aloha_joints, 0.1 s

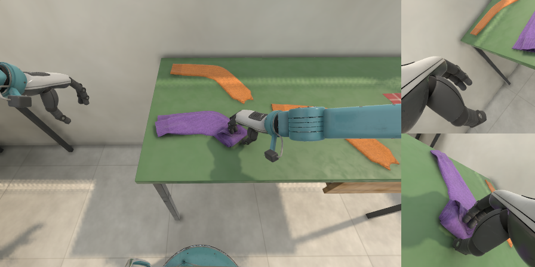R joints 97 49 -116 118 28 -32 64, 495 -122 820, 13 11 -99, 75 64 17, 34, tips 15 22 124, 21 71 125, 4 69 125. L joints 61 76 -48 118 68 -64 27, 502 339 933, 0 0 -100, -97 25 0, 56, tips 15 -11 124, 21 -82 125, 4 -82 125. Torso joints 242. Base. Head 0 54. Camera 168 0 1286, 58 0 -81, 0 -100 0
[1.067, 1.330, -0.833, 2.061, 1.192, -1.111, 0.465, 0.58, 0.015, -0.011, 0.124, 0.021, -0.082, 0.125, 0.004, -0.082, 0.125, 1.700, 0.863, -2.029, 2.059, 0.493, -0.566, 1.110, 0.35, 0.015, 0.022, 0.124, 0.021, 0.071, 0.125, 0.004, 0.069, 0.125, 0.242, 0.000, 0.000, 0.000, 0.000, 0.948]

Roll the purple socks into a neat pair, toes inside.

[1.068, 1.327, -0.834, 2.057, 1.192, -1.112, 0.464, 0.58, 0.015, -0.011, 0.124, 0.020, -0.082, 0.125, 0.004, -0.082, 0.125, 1.675, 0.864, -2.020, 2.044, 0.466, -0.550, 1.115, 0.28, 0.015, 0.026, 0.124, 0.021, 0.067, 0.125, 0.004, 0.066, 0.125, 0.242, 0.000, 0.000, 0.000, -0.001, 0.948]
